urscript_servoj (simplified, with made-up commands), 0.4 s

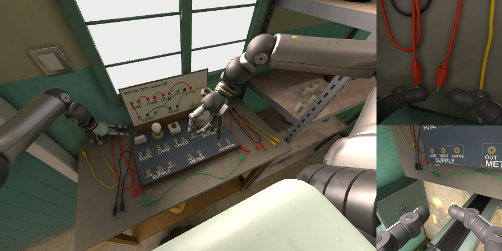R joints 124 70 -122 122 -53 40 -116, 414 -192 258, -14 65 -75, -6 -76 -65, 22, tips 0 -21 145, 23 102 129, 0 19 147, -23 102 129. L joints 76 18 -80 47 -76 -9 31, 689 158 35, 9 -13 -99, -9 99 -14, 22, tips 0 21 129, 23 -98 133, 0 -19 131, -23 -103 129. Torso joints 760. Base. Head -24 49. Camera 126 -33 663, 60 -27 -76, -41 -91 0
right: servoj([2.1650, 1.2272, -2.1265, 2.1318, -0.9260, 0.6955, -2.0266])
right: rq_move(210)
right: set_thumb([0.000, -0.021, 0.145])
right: set_index([0.023, 0.102, 0.129])
right: set_middle([0.000, 0.019, 0.147])
right: set_ring([-0.023, 0.102, 0.129])
left: servoj([1.3232, 0.3172, -1.4003, 0.8134, -1.3231, -0.1540, 0.5326])
left: rq_move(210)
left: set_thumb([0.000, 0.021, 0.129])
left: set_index([0.023, -0.098, 0.133])
left: set_middle([0.000, -0.019, 0.131])
left: set_ring([-0.023, -0.103, 0.129])
set_torso([0.760])
set_base([0.000, 0.000, 0.0000])
set_head([-0.4187, 0.8563])

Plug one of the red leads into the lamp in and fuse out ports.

left: servoj([1.3263, 0.2997, -1.4068, 0.7740, -1.3141, -0.1464, 0.5158])
left: set_index([0.023, -0.103, 0.129])
set_base([0.000, 0.000, 0.0005])
